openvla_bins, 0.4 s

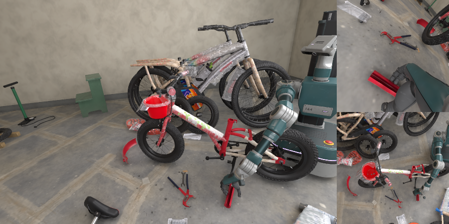R 363 473 1029, 22 93 31, -85 3 52, 56, tips 15 1 124, 21 73 125, 4 71 125, -12 94 121, -28 94 108. Camera 918, -9 -91 -40

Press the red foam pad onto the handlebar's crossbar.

139 127 122 127 129 125 148 128 128 128 128 128 128 128 128 128 128 128 128 128 128 128
